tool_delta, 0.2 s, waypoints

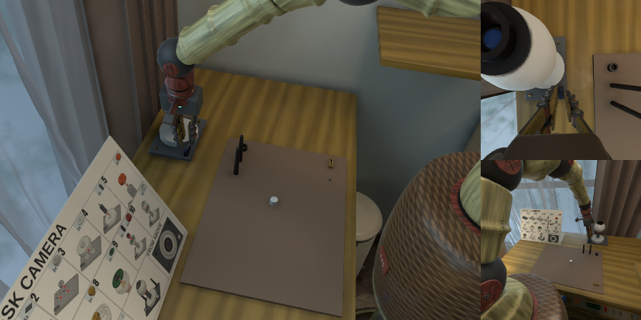R -94 756 864, 3 98 20, 98 1 -19, 16. Camera 829, 4 69 72, 100 -6 0

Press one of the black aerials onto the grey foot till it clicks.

R504515462502496487512
